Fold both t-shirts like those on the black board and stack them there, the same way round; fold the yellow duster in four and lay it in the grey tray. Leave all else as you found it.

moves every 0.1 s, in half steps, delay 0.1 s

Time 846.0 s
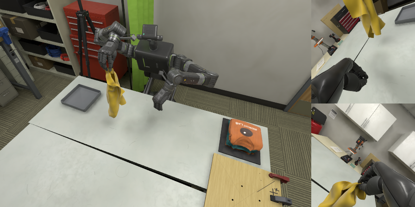C547 R447639444488588455478453415000t513538625i522547624m502548626r487547621l472549609e416646542 L513706441501600503579497562000t514456623i522448626m504450625r487449621l473447610e598684486

Li500502499
hold
Lt500498499
Lt500498499
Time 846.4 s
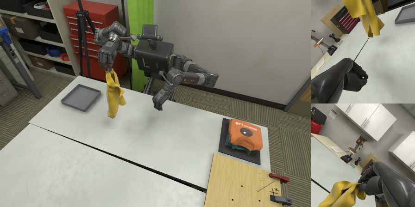C547 R447639444488588455478453415000t513538625i522547624m502548626r487547621l472549609e416646542 L513706441501600503579497562000t514456623i523448626m504450625r487449621l473447610e598684486

hold
hold
hold
hold
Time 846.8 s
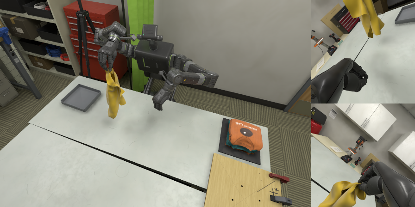C547 R447639444488588455478453415000t513538625i522547624m502548626r487547621l472549609e416646542 L513706441501600503579497562000t514456623i523448626m504450625r487449621l473447610e598684486

hold
hold
hold
hold
hold
